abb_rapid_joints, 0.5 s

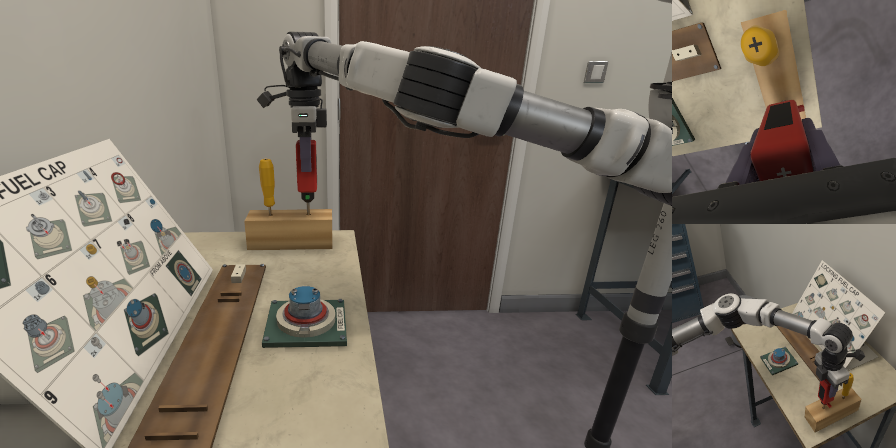R joints -6 107 90 64 75 98 -64, 799 -285 186, -1 1 -100, 9 -100 -1, 42. Torso joints 622. Camera 681 565 385, 6 -93 -37, -100 -6 -1
MoveAbsJ [-5.7,106.6,90.0,63.6,75.1,98.0,-63.8], vmax, fine, tool0;
g_MoveTo 41.9;
Set_torso [621.6];

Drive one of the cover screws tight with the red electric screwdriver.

MoveAbsJ [-5.9,112.6,86.9,58.7,71.9,104.6,-60.6], vmax, fine, tool0;
g_MoveTo 31.8;
